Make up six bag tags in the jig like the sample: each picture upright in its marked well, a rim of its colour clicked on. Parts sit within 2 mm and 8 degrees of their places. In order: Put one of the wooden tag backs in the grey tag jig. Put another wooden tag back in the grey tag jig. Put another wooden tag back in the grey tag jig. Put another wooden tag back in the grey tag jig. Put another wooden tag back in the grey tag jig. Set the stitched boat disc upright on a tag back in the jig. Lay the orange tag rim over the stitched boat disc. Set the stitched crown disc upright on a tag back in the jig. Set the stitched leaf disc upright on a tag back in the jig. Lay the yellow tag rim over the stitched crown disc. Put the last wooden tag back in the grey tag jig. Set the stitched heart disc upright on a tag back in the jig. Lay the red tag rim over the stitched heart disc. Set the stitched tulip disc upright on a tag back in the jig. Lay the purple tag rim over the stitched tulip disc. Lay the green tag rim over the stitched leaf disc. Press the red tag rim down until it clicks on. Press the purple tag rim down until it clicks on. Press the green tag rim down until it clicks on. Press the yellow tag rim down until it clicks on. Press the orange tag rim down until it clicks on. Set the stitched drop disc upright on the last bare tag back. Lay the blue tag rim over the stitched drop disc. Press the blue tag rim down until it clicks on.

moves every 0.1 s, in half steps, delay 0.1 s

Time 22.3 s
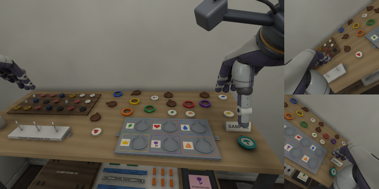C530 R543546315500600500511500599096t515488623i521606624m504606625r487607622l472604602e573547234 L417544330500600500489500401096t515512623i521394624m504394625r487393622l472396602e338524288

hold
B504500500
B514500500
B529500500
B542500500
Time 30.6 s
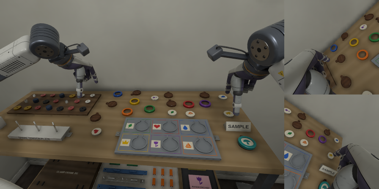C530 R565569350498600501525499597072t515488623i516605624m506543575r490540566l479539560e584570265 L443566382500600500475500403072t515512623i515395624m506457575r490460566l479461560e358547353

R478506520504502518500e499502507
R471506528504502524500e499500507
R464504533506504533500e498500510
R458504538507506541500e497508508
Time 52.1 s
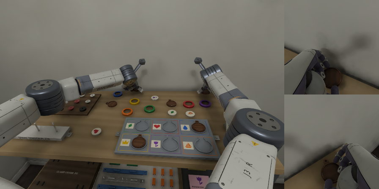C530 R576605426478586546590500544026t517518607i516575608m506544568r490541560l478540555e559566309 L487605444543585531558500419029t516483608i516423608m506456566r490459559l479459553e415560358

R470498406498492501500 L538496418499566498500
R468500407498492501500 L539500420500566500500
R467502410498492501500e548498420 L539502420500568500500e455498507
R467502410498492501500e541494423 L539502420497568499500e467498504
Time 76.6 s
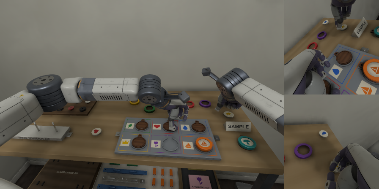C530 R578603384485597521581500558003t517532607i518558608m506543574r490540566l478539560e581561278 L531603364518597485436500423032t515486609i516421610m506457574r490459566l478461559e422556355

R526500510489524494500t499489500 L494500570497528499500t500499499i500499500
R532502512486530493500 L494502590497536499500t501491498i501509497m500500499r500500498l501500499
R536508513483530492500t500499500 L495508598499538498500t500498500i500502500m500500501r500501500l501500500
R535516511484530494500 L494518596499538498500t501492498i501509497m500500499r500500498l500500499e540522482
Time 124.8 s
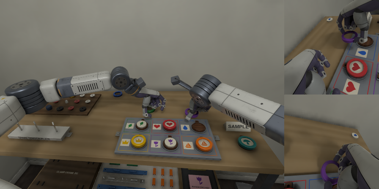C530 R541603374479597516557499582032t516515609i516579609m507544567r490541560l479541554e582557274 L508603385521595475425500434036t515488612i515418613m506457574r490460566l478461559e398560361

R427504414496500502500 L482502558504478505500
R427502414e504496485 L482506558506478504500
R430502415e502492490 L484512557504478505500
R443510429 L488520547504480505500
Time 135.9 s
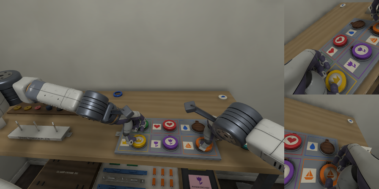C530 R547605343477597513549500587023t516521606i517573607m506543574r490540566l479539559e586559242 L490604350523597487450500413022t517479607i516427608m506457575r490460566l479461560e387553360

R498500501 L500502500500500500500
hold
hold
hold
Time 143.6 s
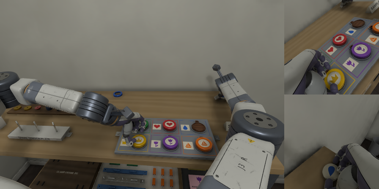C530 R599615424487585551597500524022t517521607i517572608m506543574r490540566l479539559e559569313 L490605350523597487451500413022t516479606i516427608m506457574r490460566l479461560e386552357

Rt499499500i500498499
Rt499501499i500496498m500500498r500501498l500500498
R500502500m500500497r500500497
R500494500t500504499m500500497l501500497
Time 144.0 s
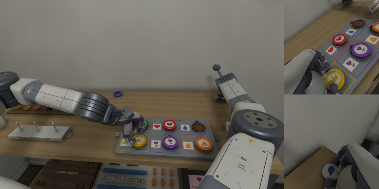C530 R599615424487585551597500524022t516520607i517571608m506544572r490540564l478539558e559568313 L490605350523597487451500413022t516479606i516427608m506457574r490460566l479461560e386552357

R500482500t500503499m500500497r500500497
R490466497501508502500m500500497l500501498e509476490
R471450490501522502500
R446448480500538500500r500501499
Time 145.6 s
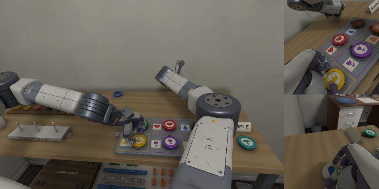C530 R559608407535585540575500434023t516521607i517572608m506544567r490542560l478540554e542563325 L490605350523597487451500413022t516479606i516427608m506457574r490460566l479461560e386552357

R501510502
R501526502
R500532500
R500524500
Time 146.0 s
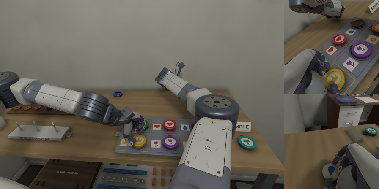C530 R559613407535585540575500434022t516521607i516572609m506544568r490542560l479540554e542565325 L490605350523597487451500413022t516479606i516427608m506457574r490460566l479461560e386552357

R500514500
R500508500
R500504500
hold
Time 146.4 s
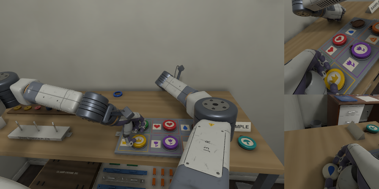C530 R559615407535585540575500434022t516521607i517572608m506544568r490542560l479540554e542567325 L490605350523597487451500413022t516479606i516427608m506457574r490460566l479461560e386552357

hold
Rt500501499i500498499
R500498500t500501500i500500501
R500488500t500498500i500502500
R500478500500498500500t499497500i500503500
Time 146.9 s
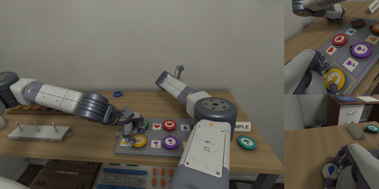C530 R559614407535585540575500434022t517521607i516572609m506544568r490542560l479540554e542567325 L490605350523597487451500413022t516479606i516427608m506457574r490460566l479461560e386552357

R502470499500486500500t500498500i500503499m500500501r500500501l500500501
R502470499498472501500t500499500m500499504r500500502l500500502
R504480499497456503500m500499505e559480463
R504492499495442504500m500500504r500500502l500500502e568482454
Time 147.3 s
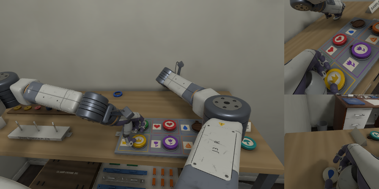C530 R559608407526586545587500450026t516519607i516575608m506543571r490542562l478540556e550563321 L490605350523597487451500413022t516479606i516427608m506457574r490460566l479461560e386552357

R506500498492436503500m500500503r500500502e568488447
R504500500492436501500r500500502l500500502
R504500500494436500500r500500502
R504498500494436500500
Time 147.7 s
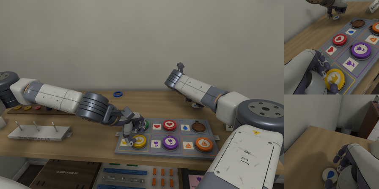C530 R559608407503589546600500495026t516519607i516575608m506543574r490542564l478540558e563561309 L490605350523597487451500413022t516479606i516427608m506457574r490460566l479461560e386552358

R504500500494436500500r500499501l501499501e545494449
R503500501493436498500r500499501
R503500501493436498500
R503500503493436498500
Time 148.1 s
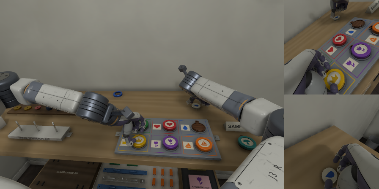C530 R559608407483591538591500541026t516519607i516575608m506543574r490541566l479539559e571560299 L490605350523597487451500413022t516479606i516427608m506457574r490460566l479461560e386552358

R503500503494436496500
R503498501496436495500e516496479
R503498501496438495500
R503498501495436493500
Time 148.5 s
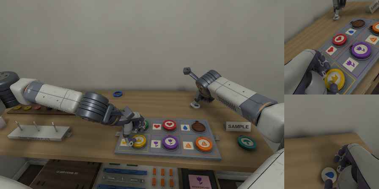C530 R559608407471593523563500578026t516519607i516575608m506543574r490541566l479539559e574560295 L490605350523597487451500413022t516479606i516427608m506457574r490460566l479461560e386552358

R503502501497436492500
R501500504497436492500
R501500502499436492500
R499500503499434492500
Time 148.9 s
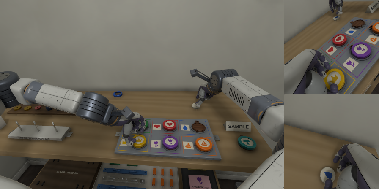C530 R559608407469595507521500598026t516519607i516575608m506543574r490541566l479539559e572563297 L490605350523597487451500413022t516479606i516427608m506457574r490460566l479461560e387552358

R499502503499434492500
R497502503501436491500
R498502501502448493500
R500502500502460495500
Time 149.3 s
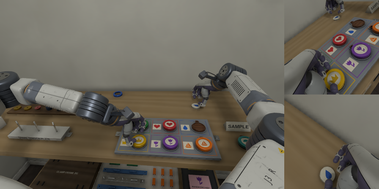C530 R559609407473596494478500597026t516519607i516575608m506543574r490541566l479539559e565566307 L490605350523597487451500413022t516479606i516427608m506457574r490460566l479461560e387552358

R500500500500478496500
R500500500499492498500
hold
hold
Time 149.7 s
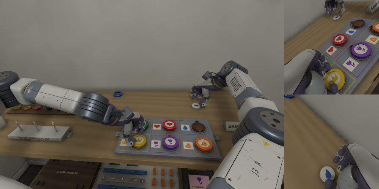C530 R559609406475597492468500595026t516519607i516575608m506543574r490541566l479539559e562566310 L490605350523597487451500413022t516479606i516427608m506457574r490460566l479461560e387552358

R497506499
R495514498
R495522498
R499526498
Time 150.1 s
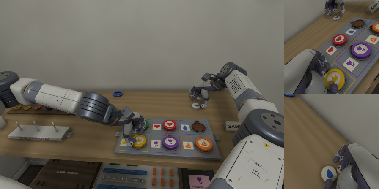C530 R558611406475597491468500595026t516519607i516575608m506543574r490541566l479539559e562567309 L490605350523597487451500413022t516479606i516427608m506457574r490460566l479461560e387552358

R500524500
R500518500
hold
R500504500
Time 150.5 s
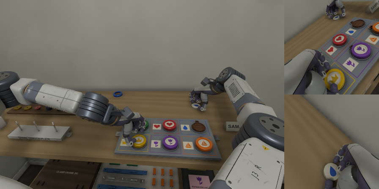C530 R558615406475597492468500595026t516519607i516575608m506543574r490541566l479539559e562569309 L490605350523597487451500413022t516479606i516427608m506457574r490460566l479461560e387552358

hold
hold
Rt500505500i500495500 L492492520499492498500t499505501i499494500
L484486542499484498500t499509505i499491505
Ri500495500 L474488569499474496500t499508505
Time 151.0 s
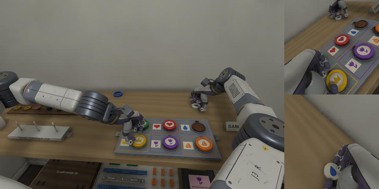C530 R559615406475597492468500595022t516521607i516573608m506543574r490541566l479539559e562569309 L489603354524596488456500410029t516483608i516422609m506457574r490460566l479461560e384552357

R500498500t500499499i500499499 L467496589499468496500
R500488500t500501499i501497498m500500498r500500498l500500499 L463502601499464496500e469502497
R499474498500502500500m500500497r500500497l500500497e510478492 L463502601499464496500
R498454488500512500500t500503499m500500497e529472470 L462500599500464496500
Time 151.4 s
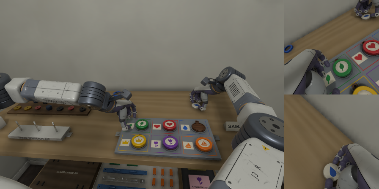C530 R558613406475597492468500595022t516520607i517572607m506543572r490541564l479539558e563567309 L482603374529595493479500402036t515488611i515418613m506457574r490460566l479461560e379552357

R497442474500524500500i500497499m500500497r500500497l501500497e548470446 L462498599500464496500
R492454456500538500500i500497500m500500497r500500497l501501498 L462500599500464496500
R489474442500546500500m500500497r500501498 L464500599500464496500
R487490435501550502500i500496499l500501499 L465500600500464496500
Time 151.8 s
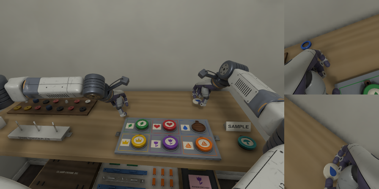C530 R557604398475597498493500600022t516521606i517572608m506543569r490541561l479540555e575562293 L474603396533594501505500400036t515488611i515418613m506457574r490460566l479461560e376554357

R484496433501550502500m500501498r500501499 L465500600502464495500
R482500434499550503500l500500499 L464502599502464495500e516502503
R481500437499552503500r500500499 L462502599503466497500
R483502436499552503500 L463498601503464497500
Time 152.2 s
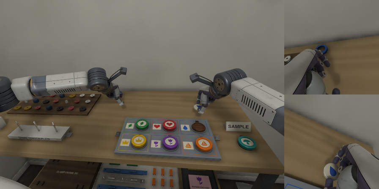C530 R554603386475597507525500597022t516521606i517572608m506544567r490542560l479540554e581560280 L467603415535593510528500404036t515488611i515418613m506457574r490460566l479461560e378556357

R485500435499552503500 L464500599502464495500
R485502437498552501500 L466506598502464495500
R484502440498550501500 L465512596503466497500e552508502
R488512451500542500500e503496486 L472522579504472499500
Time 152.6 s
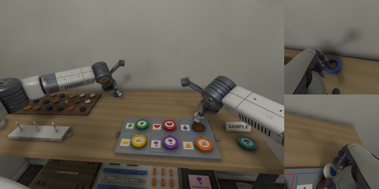C530 R551603371480597517563500578022t517521606i517572608m506544567r490541560l479540554e584559270 L458604439534592521554499416036t515488611i515418613m506457574r490460566l479461560e388558358

R492520462500532500500 L479524559504478499500
R495514481498518501500 L490520531502486499500
hold
R498500501
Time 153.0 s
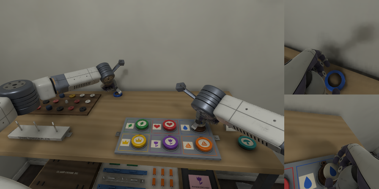C530 R550606366483597520574500567022t517521606i517572608m506544567r490541560l479540554e584559269 L455608447532591525563500422036t515488611i515418613m506457574r490460566l479461560e395560358

hold
R500502500501500502500 L502500499
R498512501506502504500 L503506503
R498520501509506507500 L504514505
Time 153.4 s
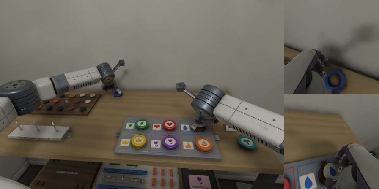C530 R550607366482596521575500567022t517521606i517572608m506544567r490541560l479540554e584559268 L455608447532591526563500422036t515488611i515418613m506457574r490460566l479461560e395560358

R498520501 L503524503
R500516500 L503526501
R500512500 L500522500
R500508500 L500516500
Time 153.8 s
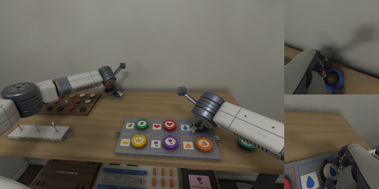C530 R549610367480595524576500565022t517521606i517572608m506544567r490541560l479540554e584561268 L456613448532591526563500422036t515488611i515418613m506457574r490460566l479461560e397563358

L500510500
hold
hold
Ri500497499 Lt501495495i501505495
R500498500t500501500i500499500
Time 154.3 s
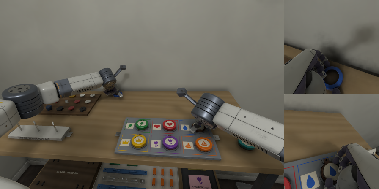C530 R549611366480595524576500565023t517521606i517572607m506544567r490541560l479540554e584561268 L456614448532591526563500422034t516487610i516419612m506457574r490460566l479461560e397564358

R500488500t500499500i500501500 Li500505496
R502476499t500497500i500502500 Lt499500502i500502502r500500499l500500499
R508466499500502500500 Lt499499503i500503502m500500497r500500497l500500497
R516464496t500499500i500502500m500499503r500500502l500500502 L500496500i500504501
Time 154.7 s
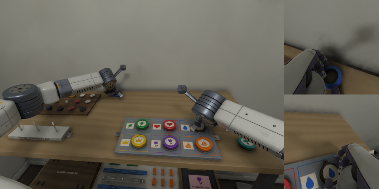C530 R550606366480595524576500565026t517519606i517574608m506544567r490541560l479540554e584560267 L456614448532591526563500422033t516486609i516420611m506457573r490460565l479461559e397564358

R526478495500504500500m500499505l500500503 L500486500t500496498i500505497m500500497r500500497
R535490496500504500500m500500505l500500503 L503474497500502500500m500500497r500500497l501500498
R540500494497504499500m500500504r500500502 L514456486500508500500i501503498m500500497l501499498
R540500492497506499500m500500503l500500502 L533448473500514500500t500496499m500500497r500499497l500500498
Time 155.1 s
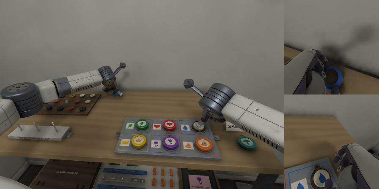C530 R557603365481595524578500563026t517519606i517575608m506544572r490541562l478540557e585559264 L457609447532591525561500421032t516485608i516421609m506456569r490460561l479460556e395561358

R540500492499506498500r500500502 L554458455500522500500
R540500494500506500500r500500502e502504489 L571478440500526500500m500499498l500499498e496482500
R542500493500504500500e501506491 L579492432500528500500e502488499
R540500492499504498500r500500502l500499501 L581496432500530500500e508494499
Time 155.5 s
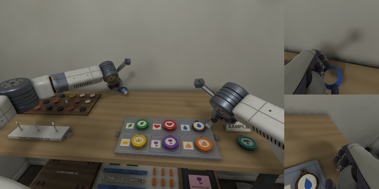C530 R565603364482596524580500559026t517519606i517575608m506543574r490541564l478540558e585560260 L471603435536591519546501411032t516485608i516421609m506456566r490459559l479459554e395557358

R540500492499504498500r500499501e502504489 L579500432498530501500e513500500
R540500494500506500500r500499501 L579500432500530500500e516500498
R538500494500506500500l501500501e503500490 L581502432499530498500e521500499
R540500492497506499500 L579502432499530498500e525502497
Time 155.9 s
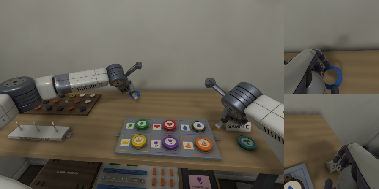C530 R574603362484596524583500556026t517519606i517575608m506543574r490540566l478539559e586561257 L488603420539591511526500403032t516485608i516421609m506455566r490459559l479459553e398557358

R540494492497504499500e499508496 L579498432500530500500e531500497
R540490494499504498500e500506494 L579500432498530501500e535502496
R540488494500504500500 L581498432500532500500e538502494
R540490492500506500500e502498493 L581502432500530500500e540504494
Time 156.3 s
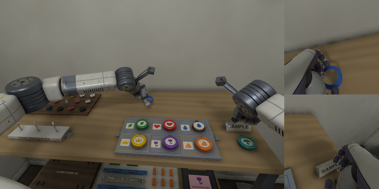C530 R582602361485596523584500554026t517519606i517575608m506543574r490540566l479539560e586562254 L505603405541591502503500400032t516485608i516421609m506455566r490459559l479459553e406558357

R540488492499506498500e499500492 L581500430500530500500e545504490
R540490492499506498500e500502494 L581500432499530498500e547504489
R540488494 L579500432499530498500e548504486
R538490494497504499500e499502496 L579500432500530500500e553504482
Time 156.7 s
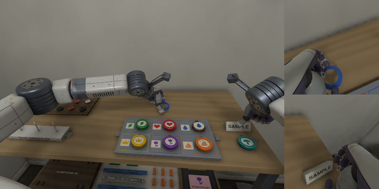C530 R591599359487596523586500550026t517519606i517575608m506543574r490540566l479539560e586562252 L522603390540591492481500402032t516485608i516421609m506455566r490459559l479459553e416558354

R530490495497504499500e498500501 L579498432500530500500e556506479
R522494496500504500500e500498500 L580498434500528500500e557506477
R512498498 L581500432500530500500e562506473
Re500472496 L578502433500528500500e536506482
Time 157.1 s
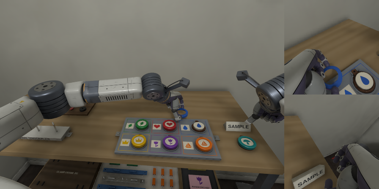C530 R596598358487597523588500548026t517519606i517575608m506543574r490540566l479539560e586562252 L540602375537591484460500408032t516485608i516421609m506455566r490459559l479459553e429559349

L565508444499524498500e552510472
L547514461500518500500e540518475
L525510480e520508486
Le505502496
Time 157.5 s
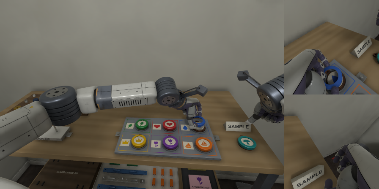C530 R596598358487597523588500548026t517519606i517575608m506543574r490540566l479539560e586560252 L550605366535591479448500415032t516485608i516421609m506455566r490459559l479459553e437562344

hold
hold
L501500502
hold
